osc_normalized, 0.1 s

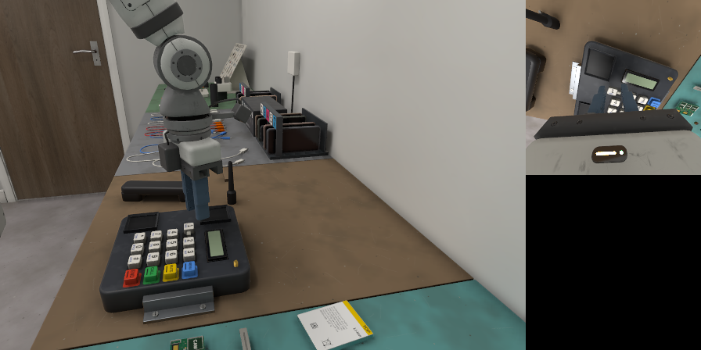R 477 -33 76, 1 0 -100, 16 -99 0, 28. Base. Camera 370 -506 339, 39 83 -40, 90 -43 0

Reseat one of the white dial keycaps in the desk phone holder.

[-0.021, 0.003, -0.016, 0.000, -0.008, -0.134, 0.49, 0.000, 0.000, 0.000]
